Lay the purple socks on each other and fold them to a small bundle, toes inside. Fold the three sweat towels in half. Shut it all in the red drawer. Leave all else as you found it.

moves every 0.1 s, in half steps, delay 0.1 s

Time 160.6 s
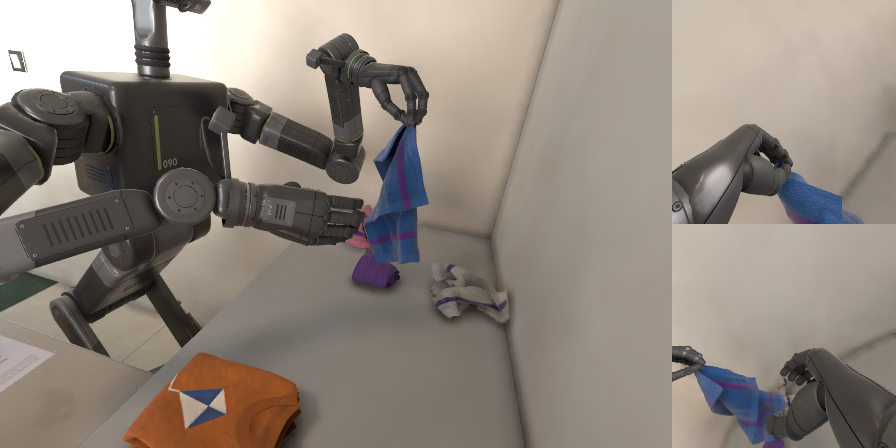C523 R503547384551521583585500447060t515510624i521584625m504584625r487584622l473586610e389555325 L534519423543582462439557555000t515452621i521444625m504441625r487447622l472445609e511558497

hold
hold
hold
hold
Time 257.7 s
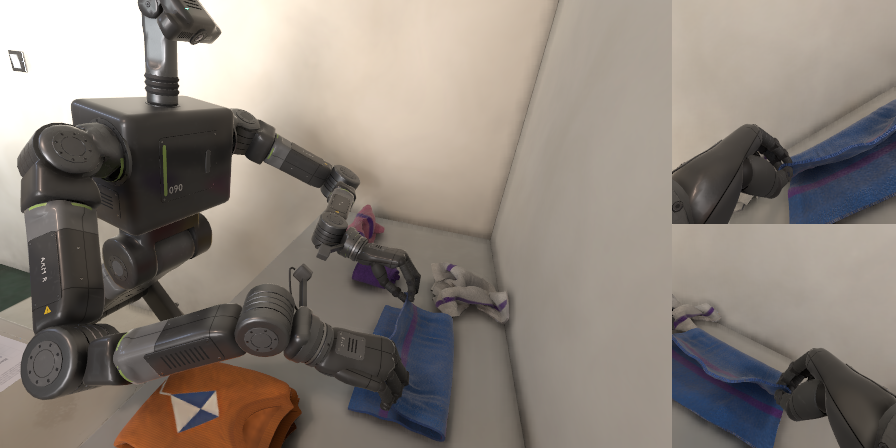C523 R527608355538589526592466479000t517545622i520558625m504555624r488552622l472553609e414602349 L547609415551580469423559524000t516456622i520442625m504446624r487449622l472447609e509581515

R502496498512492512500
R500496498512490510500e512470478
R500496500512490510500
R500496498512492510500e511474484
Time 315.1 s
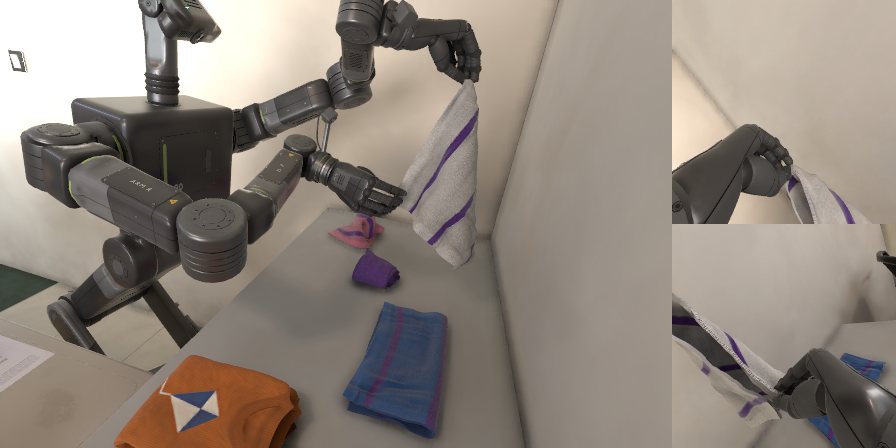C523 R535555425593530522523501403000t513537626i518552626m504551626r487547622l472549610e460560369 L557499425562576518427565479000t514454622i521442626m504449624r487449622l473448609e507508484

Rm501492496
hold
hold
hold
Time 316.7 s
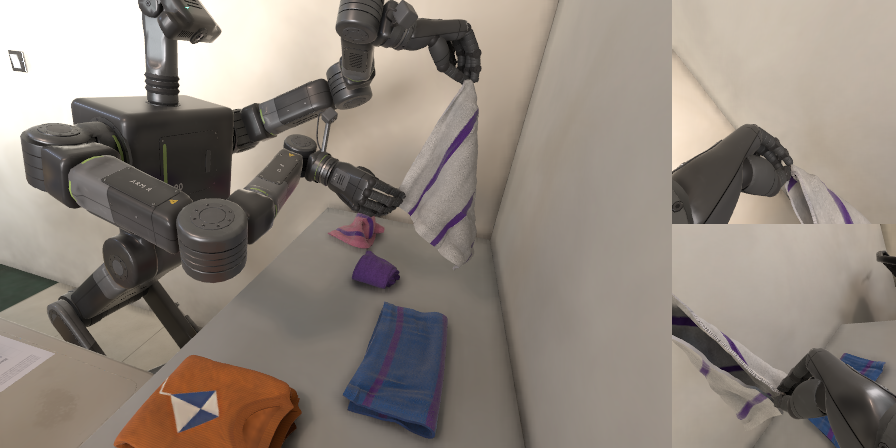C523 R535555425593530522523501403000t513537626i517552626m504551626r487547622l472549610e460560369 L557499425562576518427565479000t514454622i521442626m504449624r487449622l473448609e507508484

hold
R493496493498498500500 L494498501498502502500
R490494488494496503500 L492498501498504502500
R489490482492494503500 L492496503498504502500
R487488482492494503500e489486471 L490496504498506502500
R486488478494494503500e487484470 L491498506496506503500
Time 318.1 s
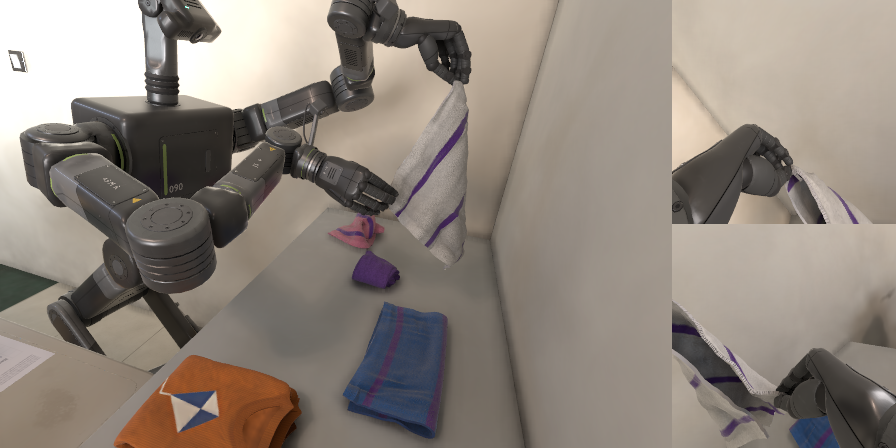C523 R529550413586541529537488408000t513537626i517552626m504551626r487547622l472549610e450554352 L553500427558581506420558485000t514454622i521442626m504449624r487449622l473448609e509510492

R483486470488490504500e471482462 L485502507497510505500e504502522
R483484470488490504500 L485500509496510503500e502500524
R483486468489490506500 L485504507497510505500e502500524
R483484468487488506500 L485506507495510505500e500496526
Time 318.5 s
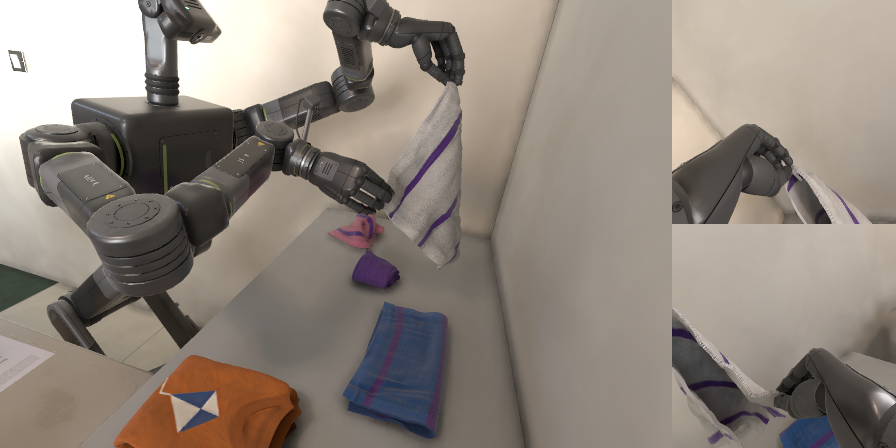C523 R526548407583546532543482412000t513537626i517552626m504551626r487547622l472549610e444550344 L551501428556583500418556490000t514454622i521442626m504449624r487449622l473448609e510510496

R483484468487488506500 L483508507495510505500e502502526
R483484470487488506500 L483510507495510505500e502504526
R485484470489488506500 L483512505495512507500e500500526
R484484468489488506500 L482514503495512507500e500500526
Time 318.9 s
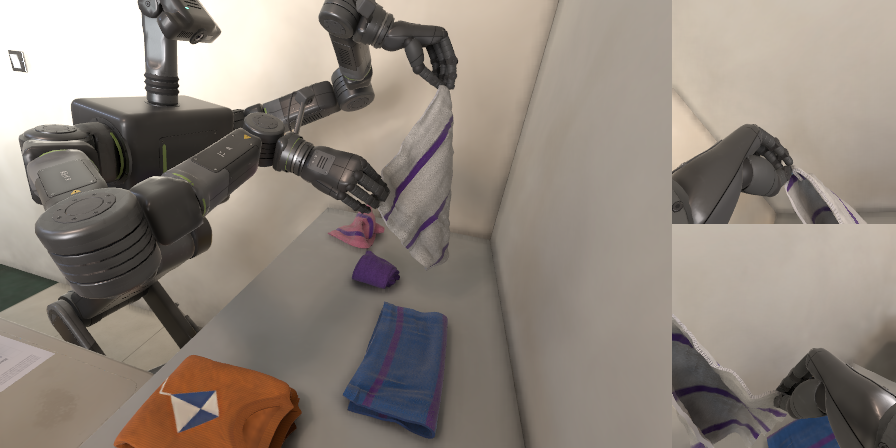C523 R523546401578553534551477417000t513538626i517552626m504551626r487547622l472549610e437547337 L548503429553585493415552494000t514454622i521442626m504449624r487449622l473448609e510510502

R483484468487488506500 L482514503495510505500e500502524
R483484470487488506500 L482516503497510505500
R483488470487488506500 L481516505497512507500
R485488470487486506500 L483518505495512507500
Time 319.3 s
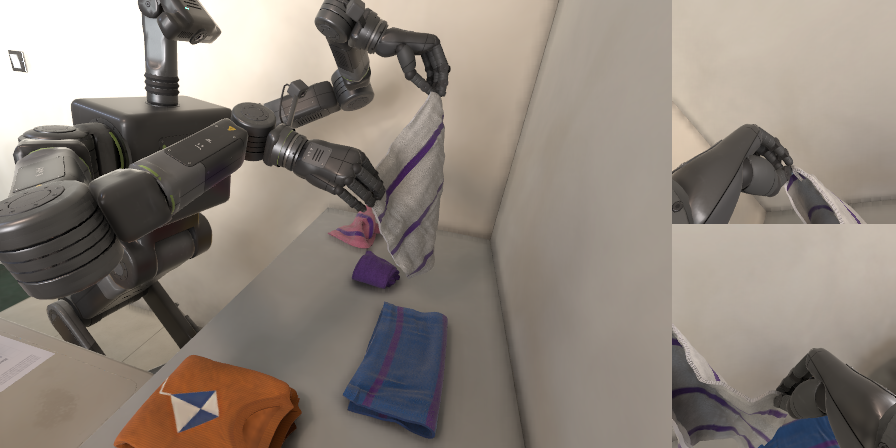C523 R519543395572559535559473424000t514538626i517552626m504551626r487547622l472549610e429544332 L544507429549586487413549499000t514454622i521442626m504449624r487449622l473448609e511511506

R485488470487486506500 L482518503495512505500
R485488470487488506500 L482522501495512505500
R485490472487488506500 L480522503495512507500
R485490472487488506500 L480524503495512507500
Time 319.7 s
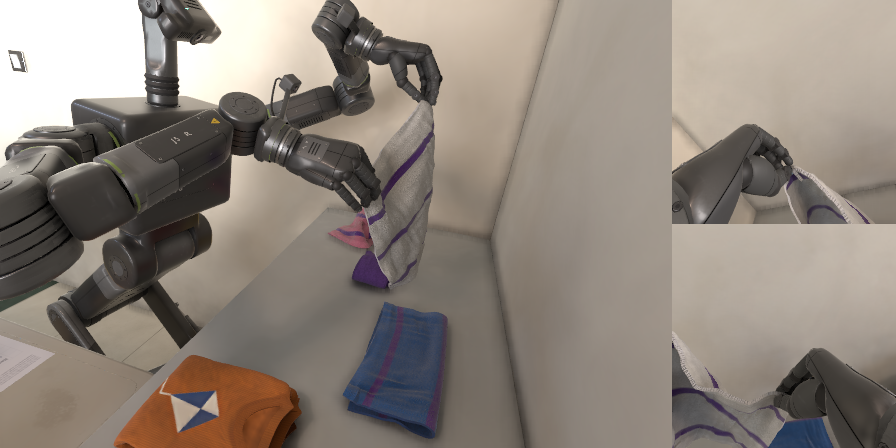C523 R516542389566566536567469432000t514538626i517552626m504551626r487547622l472549610e421542328 L541511429544588480411546504000t514454622i521442626m504449624r487449622l473448609e512515510

R485490474487488506500e465486486 L482526503495510505500
R485492474487488506500e465484488 L480526501495510505500
R488492476487488506500e467488487 L480528501497510505500
R488492476487488506500e472490491 L482526499497512505500
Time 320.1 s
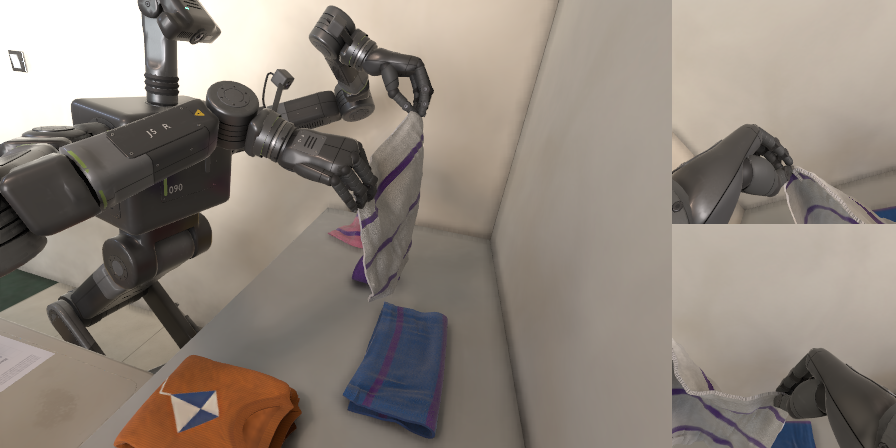C523 R514541383560572535574467441000t514538626i517552626m504551626r487547622l472549610e414539325 L537517429539588474410542509000t514454622i521442626m504449624r487449622l473448609e513519514

R488492478489488506500e474490492 L482528499497512507500
R488494480489488506500 L482526499495510507500
R488494480488490504500 L482528499495510505500
R489494482488490504500 L484526501495510505500
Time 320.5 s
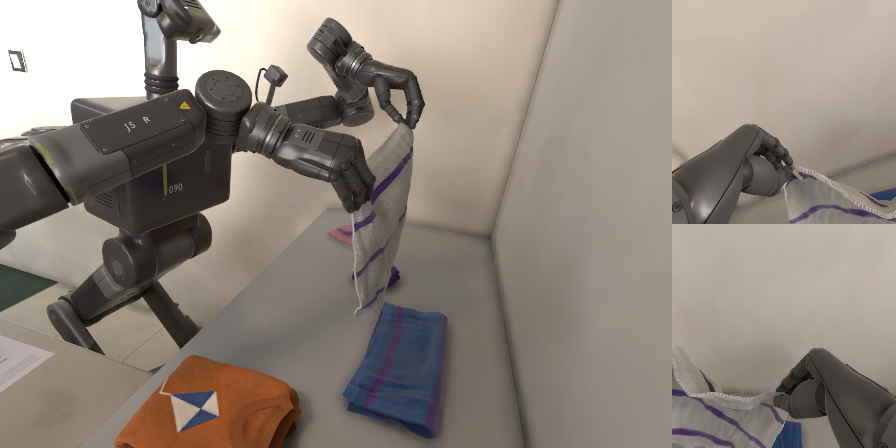C523 R512540378554577534580465450000t514538626i517552626m504550626r487547622l472549610e409538324 L534523428533589469409539515000t514454622i521442626m504449624r487449622l473448609e514524517

R489494482488490504500 L484526499497510505500
R489492484490490504500 L484524499497508505500
R491494483490490504500 L484526499497508505500
R491494485491492506500 L484524499496508503500
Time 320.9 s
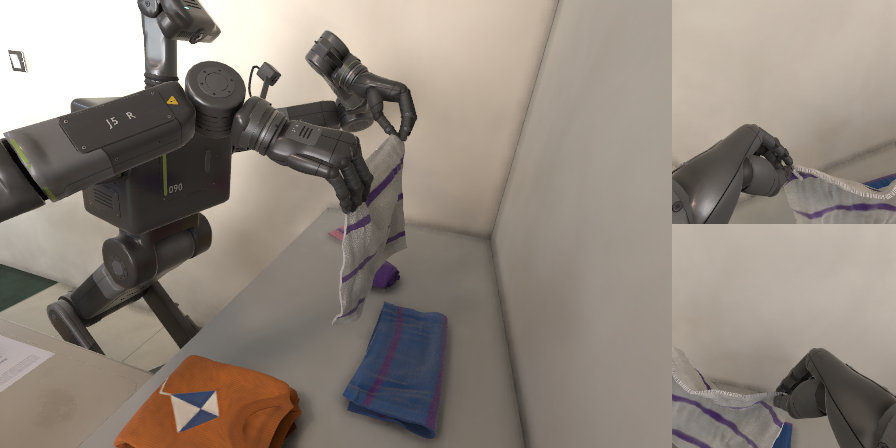C523 R510539375550581532584464459000t514538626i517552626m504550626r487547622l472549610e406537323 L530528428529589464409537520000t514454622i521442626m504449624r487449622l473448609e514528520

R492496487491492506500 L484524499496508503500
R492496489490492504500 L484524499496508503500
R492496489492492503500 L486524498497506505500e500514512
R494496489492494503500 L487520496499506504500e500508510
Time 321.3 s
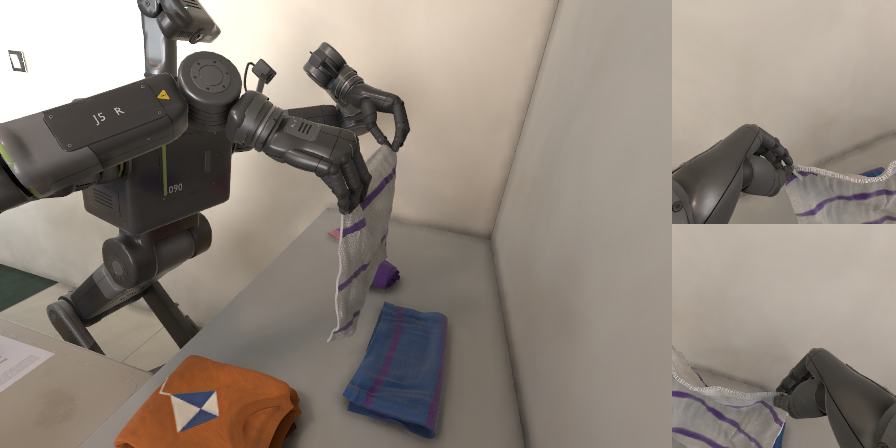C523 R508539372546584529587465466000t514538626i517552626m504550626r487547622l472549610e404536323 L527534427525589461410536524000t514454622i521442626m504449624r487449622l473448609e514532522

R494496489492494503500 L488518498498506502500
R494496491492494503500 L488518498498506502500
R495496493494494503500 L490516500496506503500
L494508501
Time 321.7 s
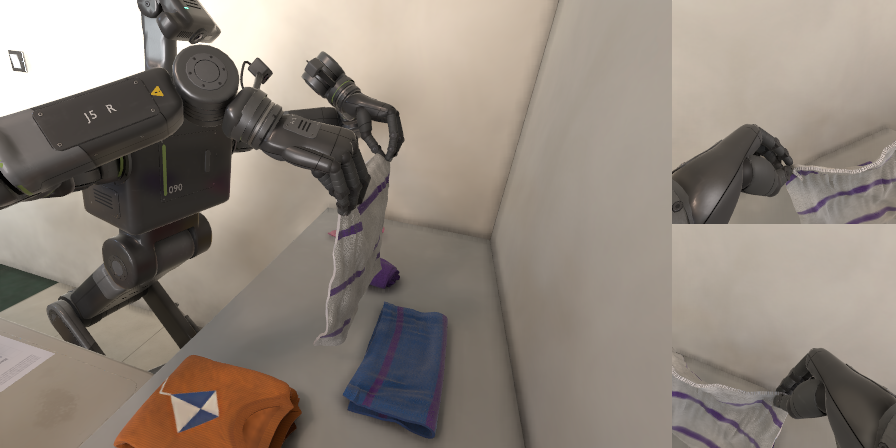C523 R507539369542587527589465471000t514538626i517552626m504550626r487547622l472549610e403535322 L525538426521589459410534527000t514454622i521442626m504449624r487449622l473448609e514534524

L496502501
hold
hold
hold
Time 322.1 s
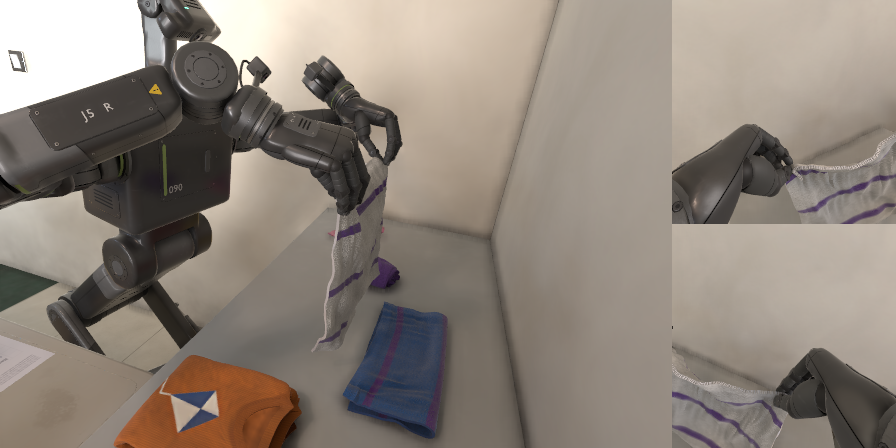C523 R507539369542587527590466472000t514538626i517552626m504550626r487547622l472549610e403535322 L525539426520588458410534528000t514454622i521442626m504449624r487449622l473448609e514534524

hold
R499498504
hold
hold
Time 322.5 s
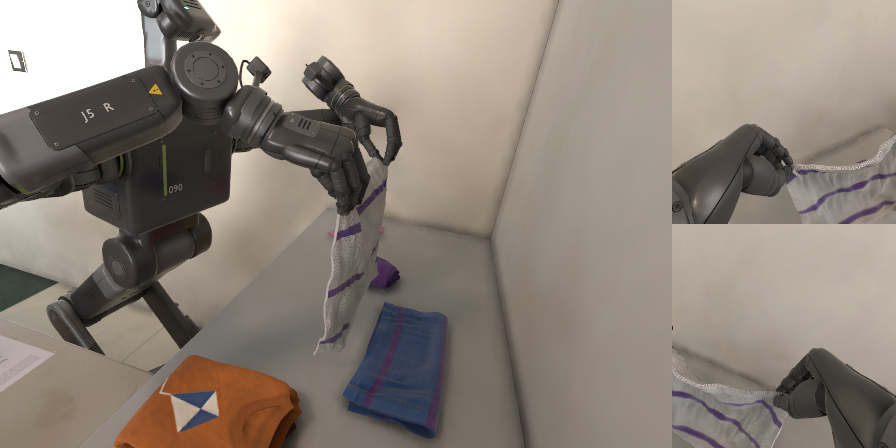C523 R507539369542587527590466472000t514538626i517552626m504550626r487547622l472549610e404535322 L525539426520588458410534528000t514454622i521442626m504449624r487449622l473448609e514534524

hold
hold
hold
hold
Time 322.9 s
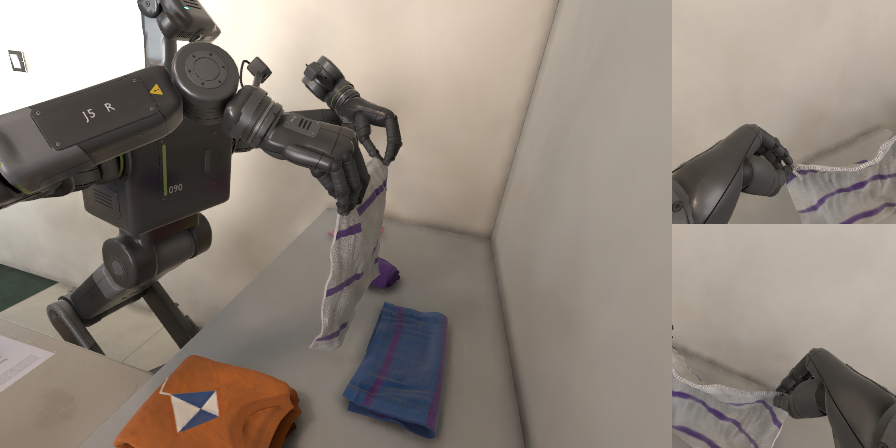C523 R507539369542587527590466472000t514538626i517552626m504550626r487547622l472549610e404535322 L525539426520588458410534528000t514454622i521442626m504449624r487449622l473448609e514534524

hold
hold
hold
hold
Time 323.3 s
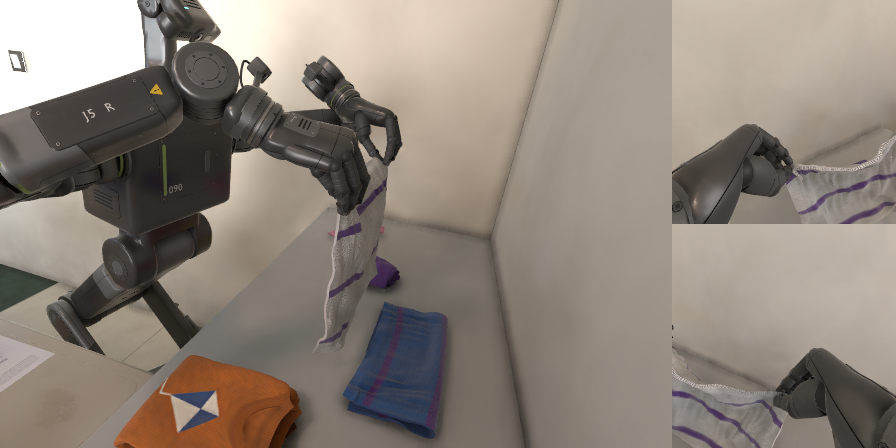C523 R507539369542587527590466472000t514538626i517552626m504550626r487547622l472549610e404535322 L525539426520588458410534528000t514454622i521442626m504449624r487449622l473448609e514534524

hold
hold
hold
hold
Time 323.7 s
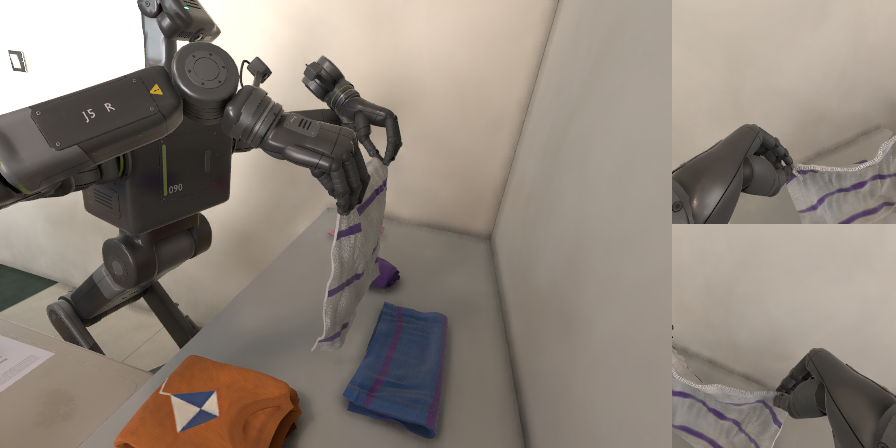C523 R507539369542587527590466472000t514538626i517552626m504550626r487547622l472549610e404535322 L525539426520588458410534528000t514454622i521442626m504449624r487449622l473448609e514534524

hold
B499500500
B491498500
B477496500
B462494500
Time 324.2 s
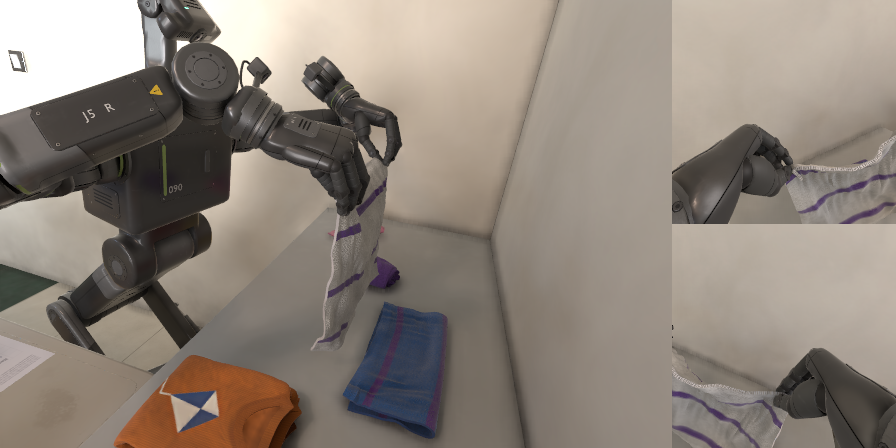C523 R506540369541587527590466472000t514538626i517552626m504550626r487547622l472549610e399535324 L524540426519589458410533528000t514454622i521442626m504449624r487449622l473448609e510534525

B452492500
B448491500
B452491500
B462493500
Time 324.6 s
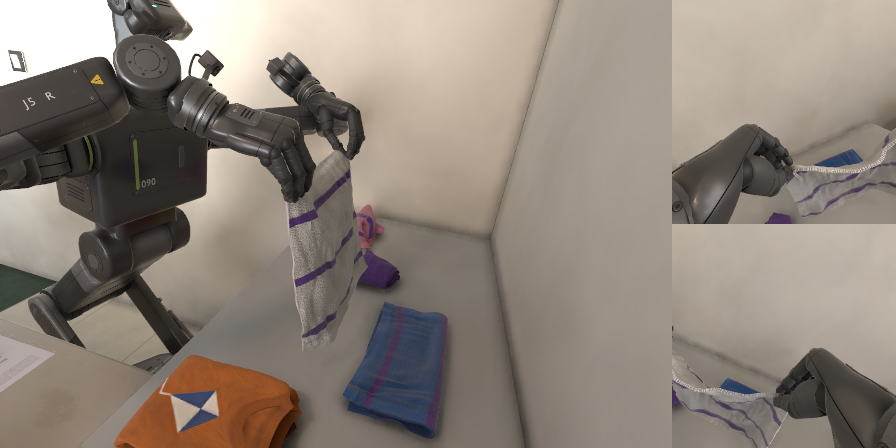C523 R483538377542587526589465472000t514538626i517552626m504550626r487547622l472549610e378535330 L500538434521588457410534528000t514454622i521442626m504449624r487449622l473448609e489534532

B477496500
hold
hold
hold
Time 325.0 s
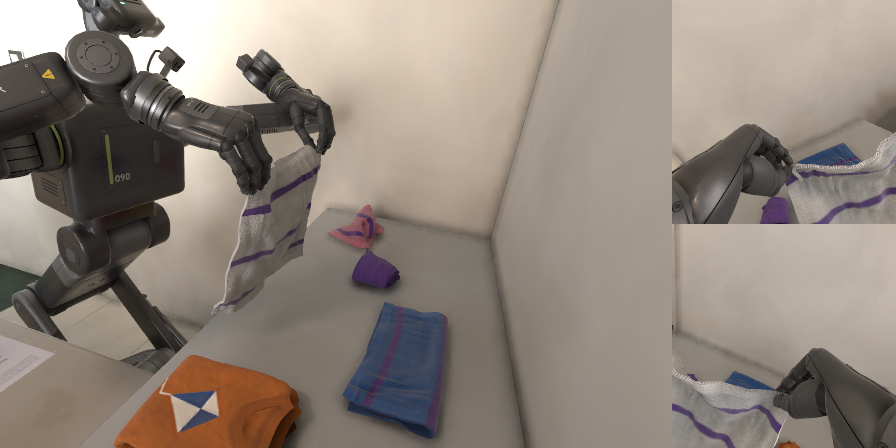C523 R475539379542587527590465472000t514538626i517552626m504550626r487547622l472549610e373536332 L493538435520588458410534528000t514454622i521442626m504449624r487449622l473448609e483535533

hold
hold
hold
hold
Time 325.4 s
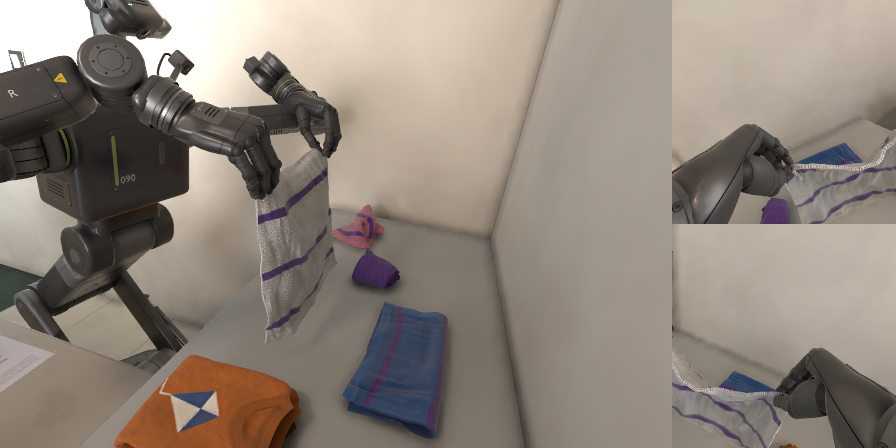C523 R476539378542587527590465472000t514538626i517552626m504550626r487547622l472549610e373535332 L494539435520588458410534528000t514454622i521442626m504449624r487449622l473448609e483534533

hold
hold
hold
hold
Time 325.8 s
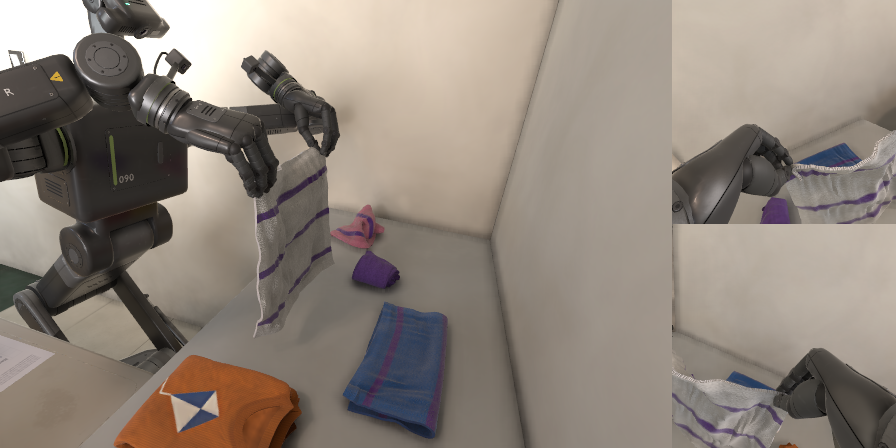C523 R476539378542587527590466472000t514538626i517552626m504550626r487547622l472549610e373535332 L494539435520588458410534528000t514454622i521442626m504449624r487449622l473448609e483534533

hold
hold
hold
hold
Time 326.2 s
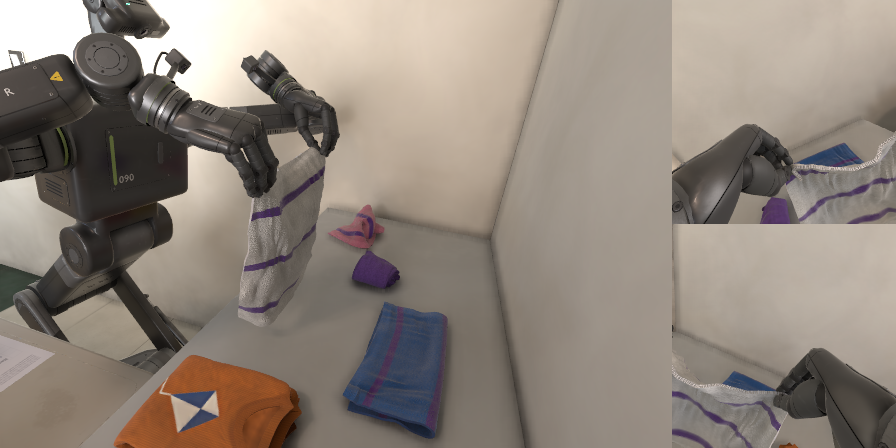C523 R476539378542587527590466472000t514538626i517552626m504550626r487547622l472549610e373535332 L494539435520588458410534528000t514454622i521442626m504449624r487449622l473448609e483534533

hold
hold
hold
hold
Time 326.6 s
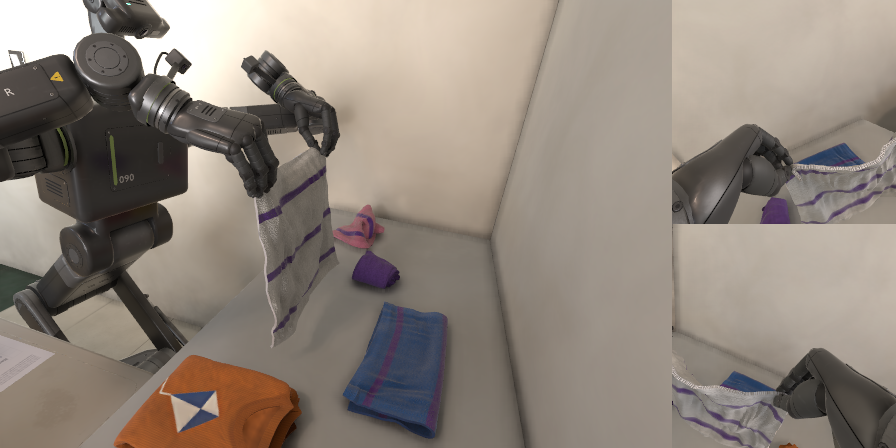C523 R476539378542587527590466472000t514538626i517552626m504550626r487547622l472549610e373535332 L494539435520588458410534528000t514454622i521442626m504449624r487449622l473448609e483534533

hold
hold
hold
hold
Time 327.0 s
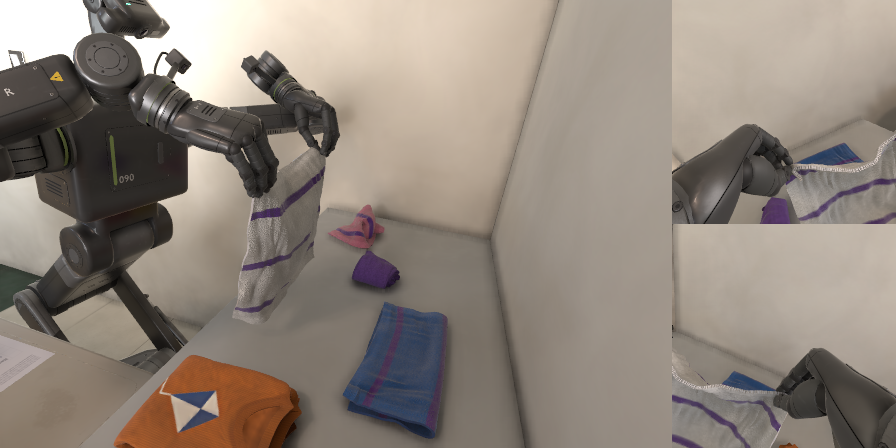C523 R476539378542587527590466472000t514538626i517552626m504550626r487547622l472549610e373535332 L494539435520588458410534528000t514454622i521442626m504449624r487449622l473448609e483534533

R498506500498500500500 L496506503502500500500
R496512501496502501500 L497516505504498499500
R496518501494502501500 L497522505504498497500
R496518503494502501500 L496524503504498497500
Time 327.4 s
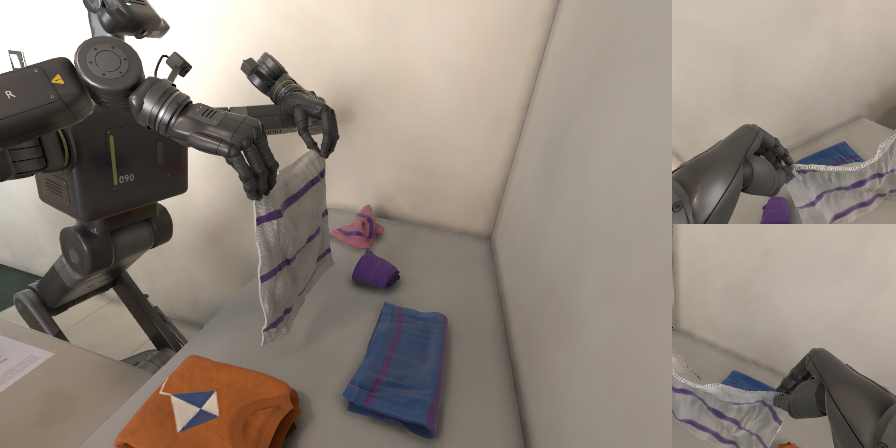C523 R476541378542587525590465472000t514538626i517552626m504550626r487547622l472549610e372536332 L494541436521589460410534528000t514454622i521442626m504449624r487449622l473448609e484535533

R498520502494502503500 L496524503506498497500
R498522500494502503500 L496524503506498499500
R498524500494502503500 L497526505506498499500
R496522501492502501500 L497526505508498497500
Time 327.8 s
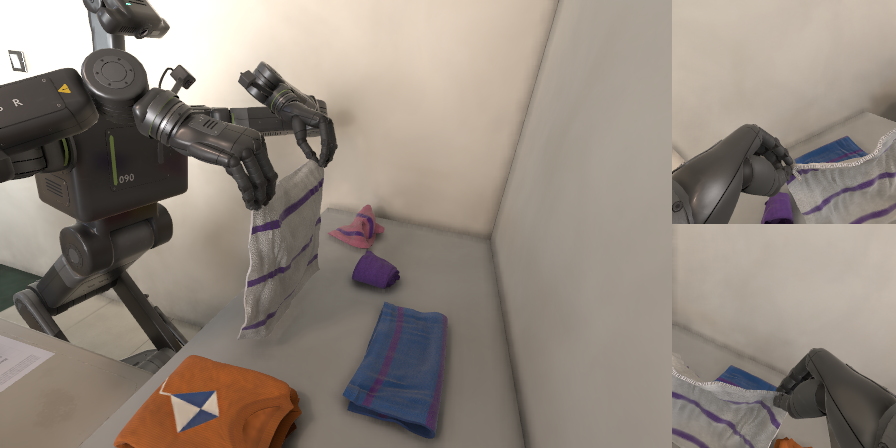C523 R476545378540589521590466472000t514538626i517552626m504550626r487547622l472549610e373537332 L493546436522590463410534528000t514454622i521442626m504449624r487449622l473448609e484537533

R496520503492502501500 L497528505508498497500
R498522502492504501500 L499526504508496497500
R498522502492504503500 L499526504508496499500
R498522502492504503500 L501526504508496497500
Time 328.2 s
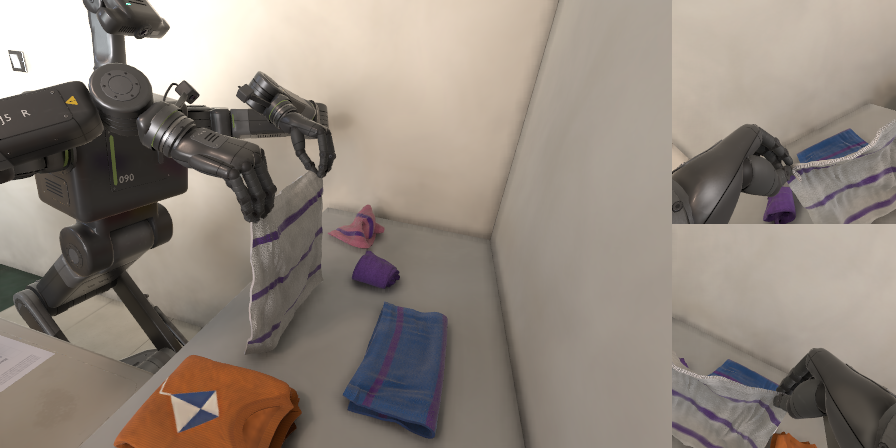C523 R476550378540590516590465472000t514538626i517552626m504550626r487547622l472549610e374538332 L493552437525591468410534528000t514454622i521442626m504449624r487449622l473448609e484539531

R498520502492502501500 L498526502508498497500
R498520502492502501500 L498522502508498497500
R500520502 L500520502
R504518499 L505518503e499504506
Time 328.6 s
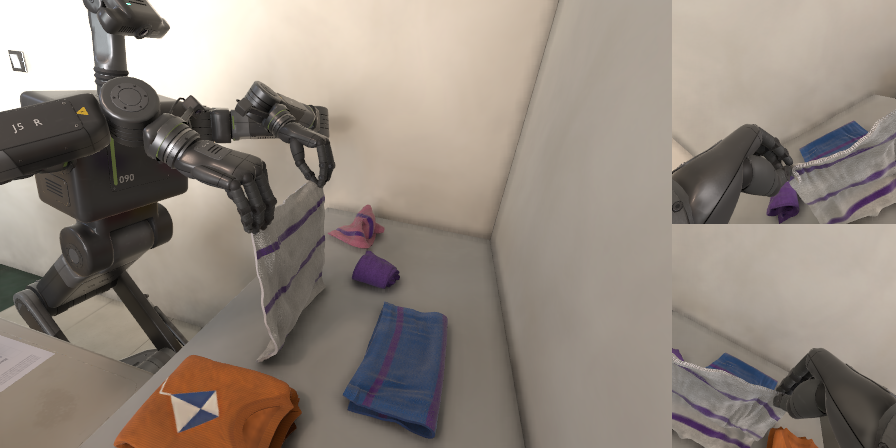C523 R476555378539592510590465472000t514538626i517552626m504550626r487547622l472549610e375539332 L494557437527592473410534528000t514454622i521442626m504449624r487449622l473448609e485540530

R510518498500500498500 L510518500500500498500
R514516498 L516516499
R519516495499500496500e509506503 L520516497497500496500
R525514494e511502502 L523516494
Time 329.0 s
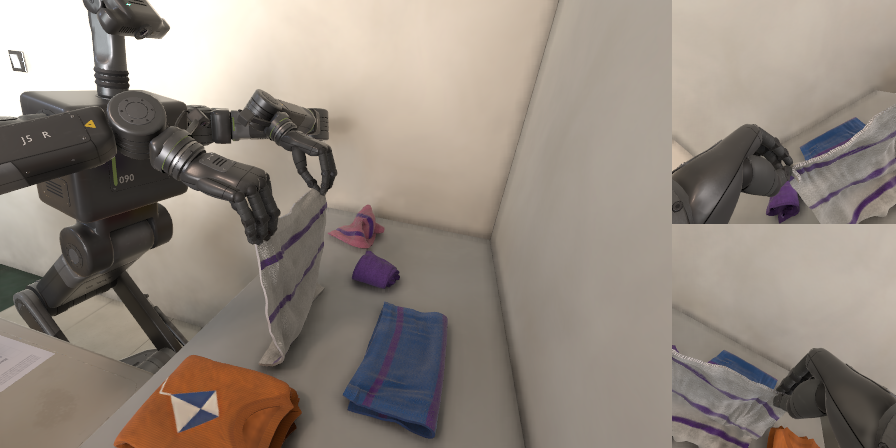C523 R478559377539591510589465472000t514538626i517552626m504550626r487547622l472549610e376541332 L496561437528592473411535528000t514454622i521442626m504449624r487449622l473448609e485542531

R529514491 L527514491
R531512491498500498500 L529512491500500498500
R533514490497500496500 L531514491499500496500
R533514490 L533514490
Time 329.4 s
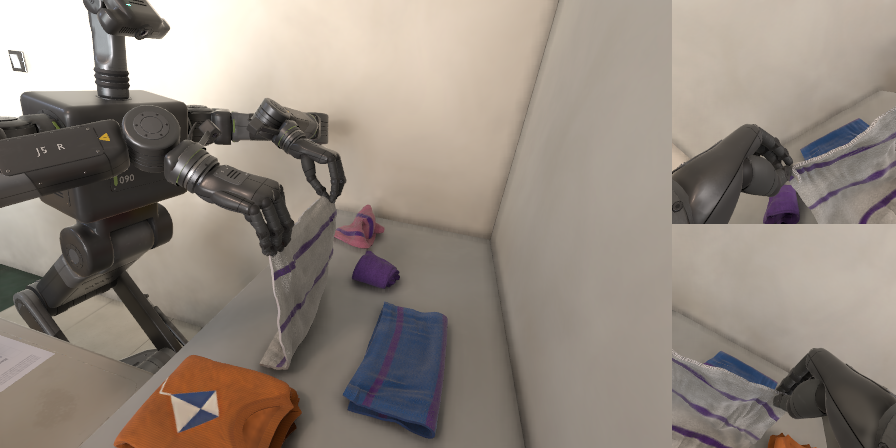C523 R484562375541591509589463473000t514538626i517552626m504550626r487547622l472549610e379543333 L502565435529592473411537528000t514454622i521442626m504449624r487449622l473448609e485545531

R533514490 L533514488
R535514490500500498500 L531514489500500498500
R533518490499500496500 L529516491497500496500
R529518491 L529516491497500496500e500506500
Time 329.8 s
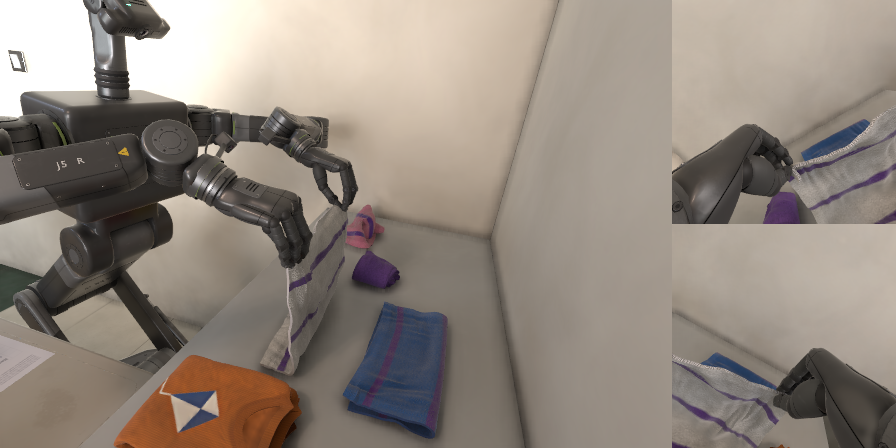C523 R492566373542590509588462473000t514538626i517552626m504550626r487547622l472549610e383545334 L509568433531591473412538528000t514454622i521442626m504449624r487449622l473448609e485547531

R527516491499500496500 L527518493499500496500
R527516493 L527518493499500496500
R527518491497502496500 L527520491
R527518493 L525518492497500496500
